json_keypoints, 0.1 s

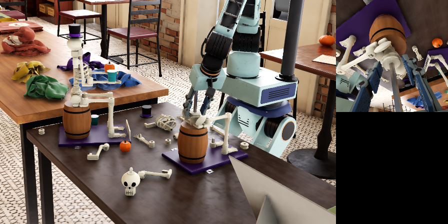R 416 176 194, -13 -45 -88, 96 -28 0, 48. Base. Camera 1371 1296 741, -56 -75 -36, -81 59 4
{"arm": {"points": [431.8, 230.5, 299.9, 383.3, 185.9, 194.0, 448.9, 166.4, 194.3]}, "base": [0.0, 0.0, 0.000]}

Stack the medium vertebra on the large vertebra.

{"arm": {"points": [432.6, 233.0, 303.9, 384.1, 188.2, 198.0, 449.7, 168.7, 198.3]}, "base": [-0.2, 0.2, 0.000]}
